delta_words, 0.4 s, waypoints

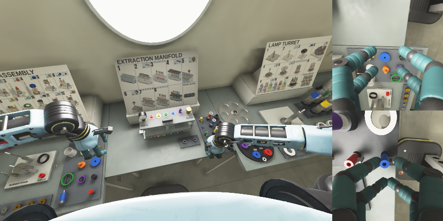R 236 677 209, 0 100 0, 17 0 -98, 17, tips 19 -16 130, 19 17 130, -19 6 128, -19 -6 128. L -266 497 170, 0 100 0, 21 0 -98, 32, tips 19 24 131, 19 -24 131, -19 -24 131, -19 23 131. Base. Head -5 55. Camera 717, 0 82 57, 100 0 0

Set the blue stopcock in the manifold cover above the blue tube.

R up 8 close 15t500511497i500481492m500488494r500512494 L right 0 tipaway 0 close 1t500500500i500500500m500500500r500500500 B500500500 E499500
